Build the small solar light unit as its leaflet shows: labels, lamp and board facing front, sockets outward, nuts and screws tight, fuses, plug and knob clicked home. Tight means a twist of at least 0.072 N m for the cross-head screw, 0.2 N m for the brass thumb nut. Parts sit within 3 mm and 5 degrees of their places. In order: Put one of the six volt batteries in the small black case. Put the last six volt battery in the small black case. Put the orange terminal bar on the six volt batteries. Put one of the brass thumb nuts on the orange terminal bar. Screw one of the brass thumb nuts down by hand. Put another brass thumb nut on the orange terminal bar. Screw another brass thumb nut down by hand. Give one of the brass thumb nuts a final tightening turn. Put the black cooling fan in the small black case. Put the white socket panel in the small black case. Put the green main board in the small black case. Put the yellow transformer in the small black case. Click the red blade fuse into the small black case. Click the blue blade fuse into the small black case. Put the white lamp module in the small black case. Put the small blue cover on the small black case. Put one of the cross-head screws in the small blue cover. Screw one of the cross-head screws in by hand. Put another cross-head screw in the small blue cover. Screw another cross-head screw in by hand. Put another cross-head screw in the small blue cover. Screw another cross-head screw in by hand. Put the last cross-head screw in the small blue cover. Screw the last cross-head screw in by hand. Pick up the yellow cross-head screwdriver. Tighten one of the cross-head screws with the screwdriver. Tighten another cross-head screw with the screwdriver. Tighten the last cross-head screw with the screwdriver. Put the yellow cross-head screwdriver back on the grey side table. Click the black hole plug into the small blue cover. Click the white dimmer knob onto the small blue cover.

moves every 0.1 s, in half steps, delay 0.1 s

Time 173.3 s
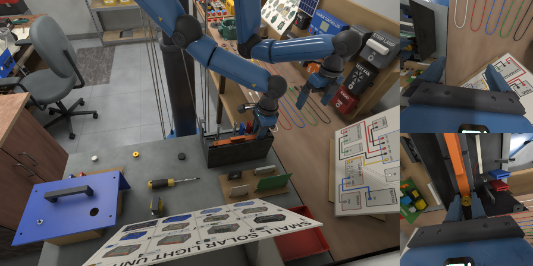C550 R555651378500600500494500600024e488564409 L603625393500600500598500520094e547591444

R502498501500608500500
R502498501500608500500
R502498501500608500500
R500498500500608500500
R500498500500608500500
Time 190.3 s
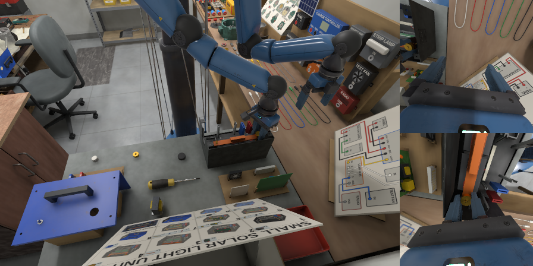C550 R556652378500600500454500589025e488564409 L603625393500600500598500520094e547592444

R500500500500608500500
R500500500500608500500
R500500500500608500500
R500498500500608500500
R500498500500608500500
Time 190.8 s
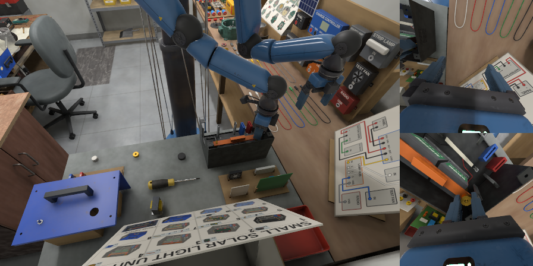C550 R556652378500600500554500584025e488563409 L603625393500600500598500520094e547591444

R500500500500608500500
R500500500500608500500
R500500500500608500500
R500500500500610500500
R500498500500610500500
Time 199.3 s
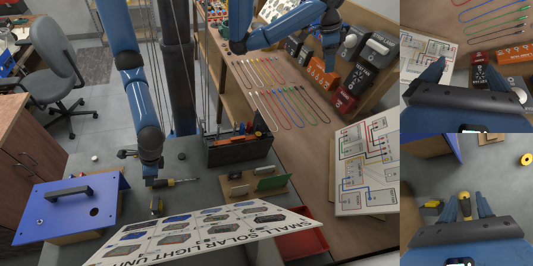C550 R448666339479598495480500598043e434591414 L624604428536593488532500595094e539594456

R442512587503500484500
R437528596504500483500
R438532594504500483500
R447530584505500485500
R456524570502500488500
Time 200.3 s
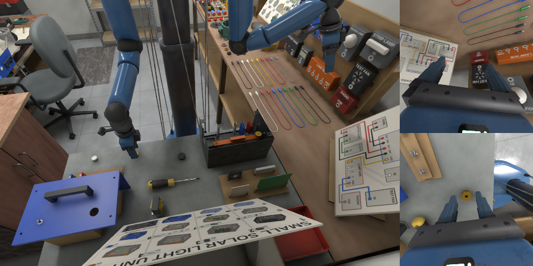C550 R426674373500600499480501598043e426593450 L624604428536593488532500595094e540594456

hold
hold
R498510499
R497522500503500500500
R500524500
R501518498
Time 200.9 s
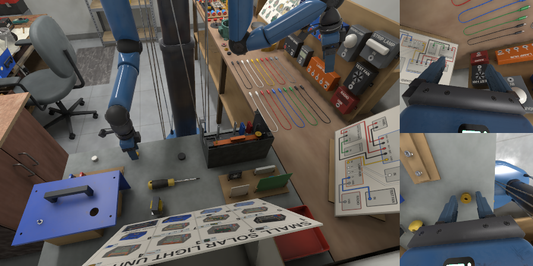C550 R426677373500600501480499598043e426593449 L624604428536593488532500595094e539594456

R500510500
hold
hold
R499500502500500500460
R500500500500500500460
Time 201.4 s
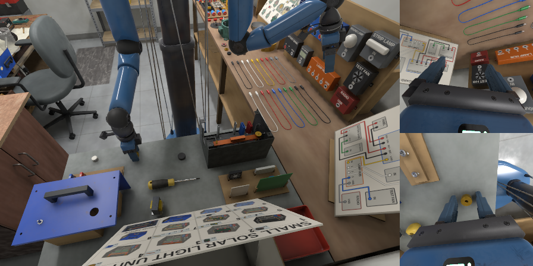C550 R426679373500600501480499598043e426593448 L624604428536593488532500595094e539594456

R500500500500500500460
R500500500500500500462
hold
hold
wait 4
R500484500
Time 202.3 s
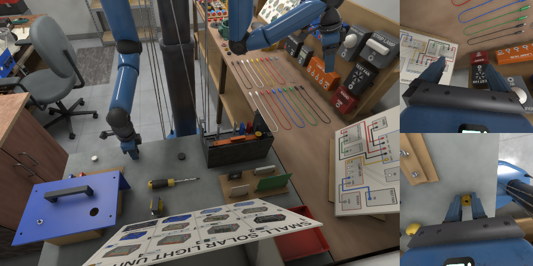C550 R426679373500600501480499598025e426593448 L624604428536593488532500595094e539594456

R504464501500498500500
R518438500500494500500
R534418497500486500500
R555416497500476500500
R576426497500470500500
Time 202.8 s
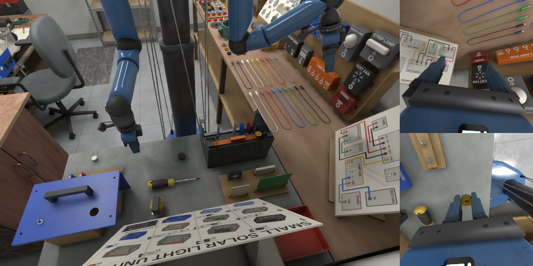C550 R431664373500600500472500596025e425593451 L624604428536593488532500595094e539594456

R590440496501464498500
R599452495501458498500
R605462494501456498500
R609468496501456498500
R609470496501456498500
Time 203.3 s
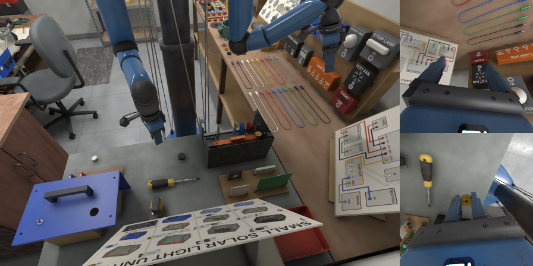C550 R458650371499600500439499579025e422594444 L624604428536593488532500595094e539594456

R609470496500456497500
R609470496500454497500
R609472496501454498500
R609470496500456500500
R609472496500456500500
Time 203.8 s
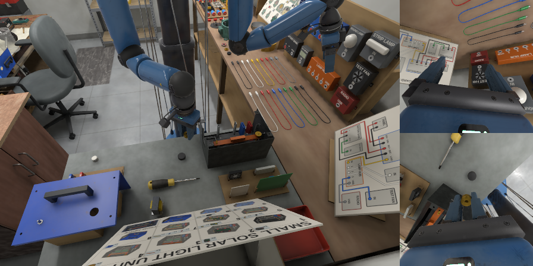C550 R485642370500600500413500550025e432594430 L624604428536593488532500595094e539594456

R600482496501460498500
R588494496501464498500
R565516498500472497500
R544532498498482499500
R521532500498490499500
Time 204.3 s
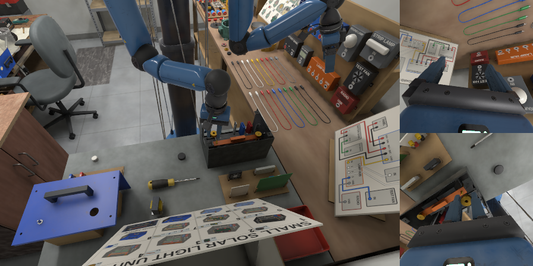C550 R511641369500600500401499515025e448589419 L624604428536593488532500595094e539594456

R506524500
R500514500
hold
hold
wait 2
R503504500
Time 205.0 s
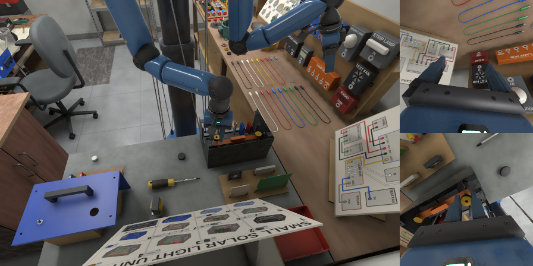C550 R513646369500600500401500512025e450589418 L624604428536593488532500595094e539594456

R503508500
R501510498
R500510500
R500510500
R500510500
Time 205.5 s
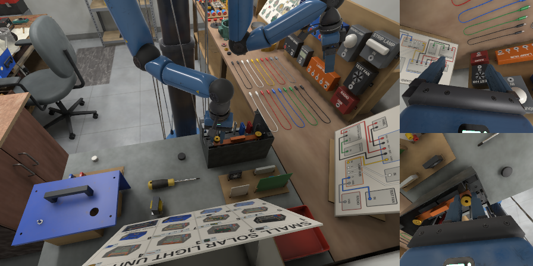C550 R513648369500600500401500512025e450589418 L624604428536593488532500595094e539594456

hold
R500500500
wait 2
R500502500
R500506500
R500506500
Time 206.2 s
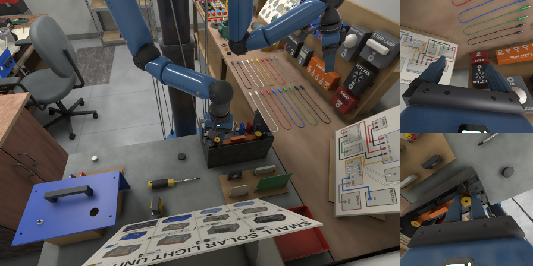C550 R513650369500600500401500512025e450589418 L624604428536593488532500595094e539594456

R500506500500508500500
R500504500500550500500
R502502501500594500500
R502502501500612500500
R503502500501616498500
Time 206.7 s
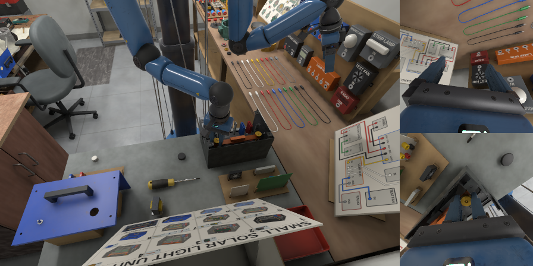C550 R513651369500600500408500538025e450589418 L624604428536593488532500595094e539594456

R503502500500616500500
R503502500500616500500
R503502500500616500500
R503502500498616499500
R504502498498616499500
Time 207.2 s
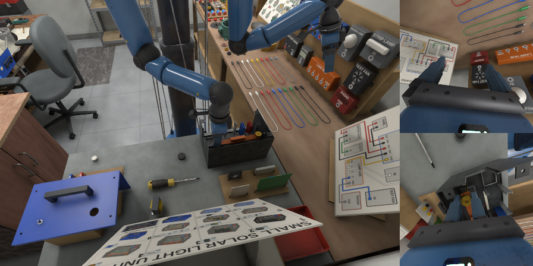C550 R513651369499600500505500600025e450589418 L624604428536593488532500595094e539594456

R503502497500616500500
R501502498500616497500
R501502498498616499500
R501502498500616500500
R501502498500616500500
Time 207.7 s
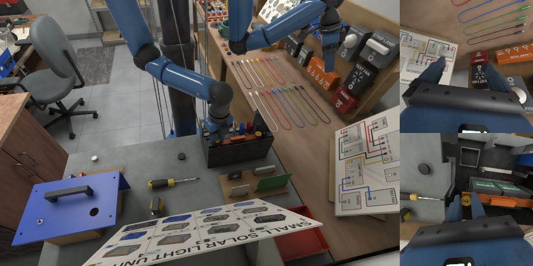C550 R513651369500600500592500539024e450589418 L624604429536593488532500595094e539594456

R501502498500616500500
R501502498498616499500
R501502498498616499500
R501502498500616500500
R501502498500616500500
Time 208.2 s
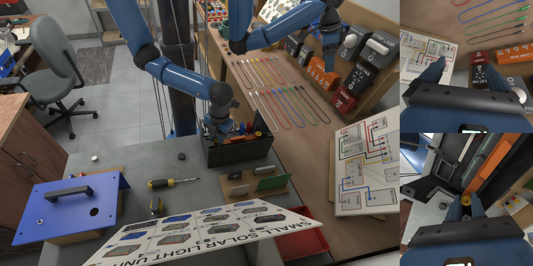C550 R513651369500600500575500434024e450589418 L624604428536593488532500595094e539594456

R501502498498608499500
R501502498498566499500
R501500498500522500500
hold
hold
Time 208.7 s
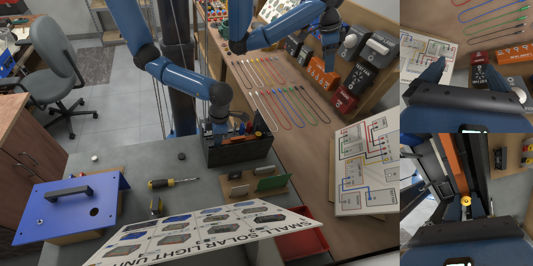C550 R513651369500600500511500401024e450589418 L624604428536593488532500595094e539594456

R501502498500498500510
R501500498500498500509
hold
hold
R500494500500492500500
R500468500498450499500
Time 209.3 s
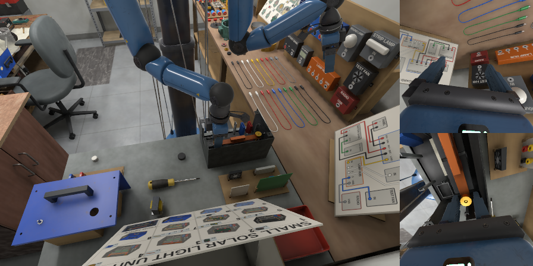C550 R514651369500600500511500401033e450588418 L624604428536593488532500595094e539594456

R499448502500408500500
R499462502500394500500
R500488500500394500500
R500500500500396500500
R500500500500398500500
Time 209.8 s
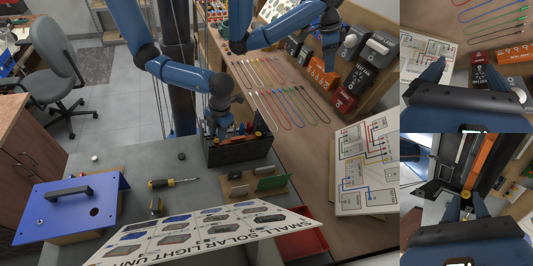C550 R513643369500600500578500437033e450589418 L624604428536593488532500595094e539594456

R500500500500398500500
R500500500500396500500
R500500500500396500500
R500500500499398502500
R500500500499398502500
